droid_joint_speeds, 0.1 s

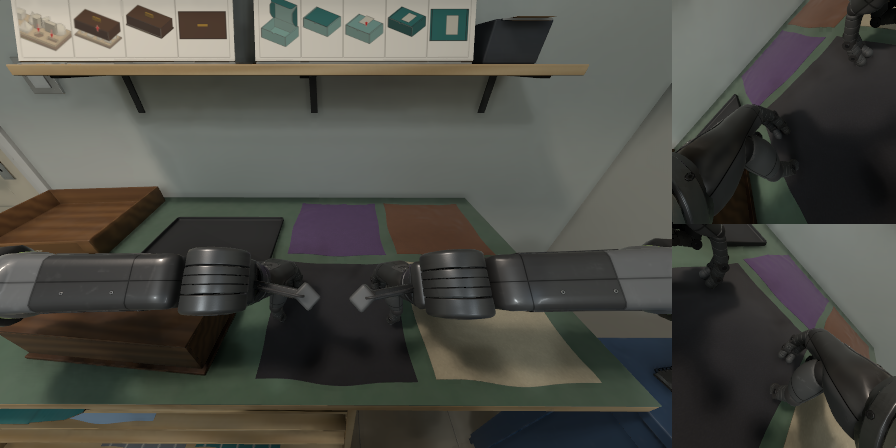R joints 112 43 -98 132 -121 77 -98, 445 -99 16, 2 0 -100, 98 19 2, 42, tips 15 18 124, 24 75 125, 6 76 125, -10 40 66, -22 39 60. L joints 109 44 -95 131 58 -77 79, 450 99 16, 3 -1 -100, -98 21 -3, 42, tips 15 -18 125, 24 -75 125, 6 -76 125, -10 -40 66, -22 -39 60. Torso joints 176. Base. Head 0 26. Camera 173 0 412, 81 0 -58, 0 -100 0

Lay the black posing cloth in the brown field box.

[0.02, -0.04, 0.01, -0.09, 0.16, 0.01, -0.09, 0.56, 0.000, 0.000, 0.000, 0.000, 0.000, 0.000, 0.000, 0.000, 0.000, 0.000, 0.000, 0.000, 0.000, 0.000, 0.000, 0.03, -0.04, 0.02, -0.08, 0.16, -0.03, -0.08, 0.57, 0.001, -0.010, -0.004, 0.000, 0.000, 0.000, 0.000, 0.000, 0.000, 0.000, 0.000, 0.000, 0.000, 0.000, 0.000, 0.000, 0.000, 0.000, 0.00, 0.00, 0.00]
